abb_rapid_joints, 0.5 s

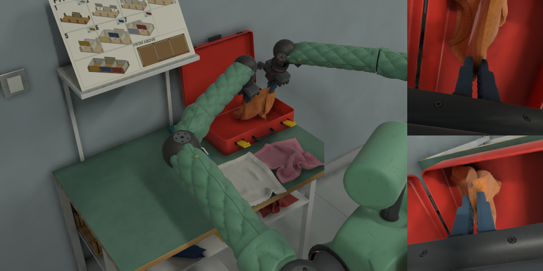R joints 114 49 -112 86 -85 71 125, 937 -392 936, 32 1 -95, -95 -1 -32, 7. L joints 99 2 -90 66 89 -69 -27, 938 -270 936, 31 -30 -90, -95 -1 -33, 8. Torso joints 463. Camera -408 791 1978, 69 -43 -58, -55 -83 -3
T_ROB_R: MoveAbsJ [114.3,49.5,-112.5,86.0,-85.1,71.4,124.7], vmax, fine, tool0;
T_ROB_R: g_MoveTo 6.9;
T_ROB_L: MoveAbsJ [98.9,2.3,-90.4,65.6,88.6,-68.9,-27.4], vmax, fine, tool0;
T_ROB_L: g_MoveTo 8.1;
Set_torso [463.0];

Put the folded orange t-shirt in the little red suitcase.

T_ROB_R: MoveAbsJ [113.5,52.3,-114.7,91.9,-85.9,70.9,127.3], vmax, fine, tool0;
T_ROB_R: g_MoveTo 4.1;
T_ROB_L: MoveAbsJ [96.9,4.4,-91.9,72.2,88.9,-67.8,-23.0], vmax, fine, tool0;
T_ROB_L: g_MoveTo 7.7;
Set_torso [461.9];
